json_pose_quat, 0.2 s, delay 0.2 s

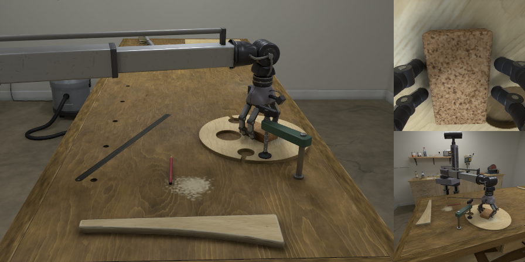R 630 889 33, 0 0 -100, -15 -99 0, 75, tips 18 -45 146, 18 45 146, -18 45 146, -18 -45 146. Camera 1294 -129 559, -62 67 -41, 73 68 1
{"arm": {"position": [0.630, 0.889, 0.033], "rotation": [0.000, -0.997, 0.077, -0.001], "gripper": 0.075, "thumb": [0.018, -0.045, 0.146], "index": [0.018, 0.045, 0.146], "middle": [-0.018, 0.045, 0.146], "ring": [-0.018, -0.045, 0.146]}}

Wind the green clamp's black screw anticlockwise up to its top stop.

{"arm": {"position": [0.630, 0.889, 0.061], "thumb": [0.018, -0.046, 0.146], "index": [0.018, 0.046, 0.146], "ring": [-0.018, -0.046, 0.146]}}
